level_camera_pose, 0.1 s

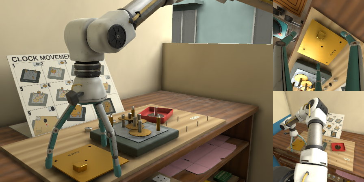R -111 284 584, 0 100 1, -74 0 68, 175, tips 0 -95 200, 83 47 200, -83 48 200. Base. Camera 320, 0 20 98, 100 0 0
R472571396500600501426500568175t500500500i500500500m500500500 B500500500

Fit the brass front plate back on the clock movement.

R472574396500600500426500568175
